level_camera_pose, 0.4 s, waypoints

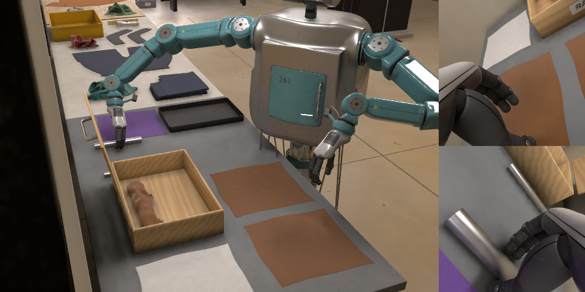R -391 871 1604, -16 98 -6, 32 -1 -95, 43, tips 15 18 124, 21 76 125, 4 76 126. L 300 744 1167, 0 100 0, 70 0 71, 47, tips 15 -15 125, 21 -78 125, 4 -78 125. Base. Camera 1736, 0 48 87, 100 0 0
R402718651484598494532499405043t500500500i500500500m500500500 L575686542500600500570500571047t500500500i500500500m500500500 B500500500

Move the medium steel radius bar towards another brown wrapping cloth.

R402718651484598494532500405032t500505500i500495500m500494500 Lm500501500
